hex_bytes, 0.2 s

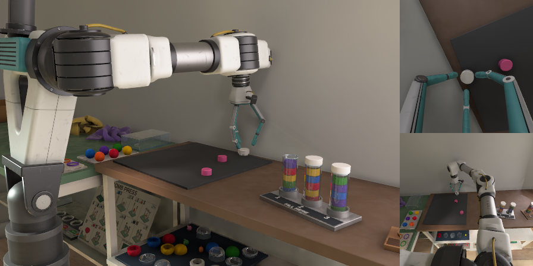R 151 337 1397, 7 99 10, -99 6 11, 50, tips 0 -32 200, 27 16 199, -27 15 199. Base. Camera 388, 0 21 98, 100 0 0

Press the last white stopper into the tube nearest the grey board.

803805802800800800B71800800800800800800800800800800800800
